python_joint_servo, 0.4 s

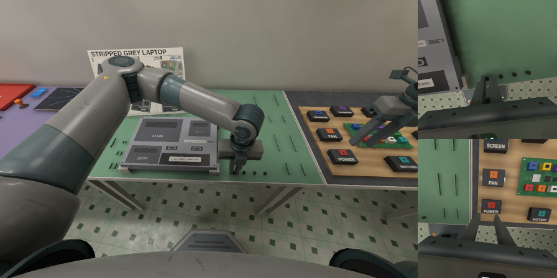R joints 101 83 -93 116 -86 97 -141, 454 -507 138, 0 0 -100, -10 -100 0, 40. L joints 89 4 -99 118 85 -83 114, 394 -87 22, 0 0 -100, -1 -100 0, 10. Torso joints 609. Base. Camera 130 -1 545, 62 2 -78, 3 -100 0
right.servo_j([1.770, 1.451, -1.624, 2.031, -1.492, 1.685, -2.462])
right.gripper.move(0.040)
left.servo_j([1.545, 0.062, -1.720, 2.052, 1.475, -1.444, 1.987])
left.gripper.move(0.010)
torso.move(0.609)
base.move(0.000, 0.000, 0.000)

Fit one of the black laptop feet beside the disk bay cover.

right.servo_j([1.770, 1.451, -1.624, 2.032, -1.493, 1.685, -2.460])
left.servo_j([1.572, 0.072, -1.693, 2.067, 1.512, -1.460, 1.988])
left.gripper.move(0.000)
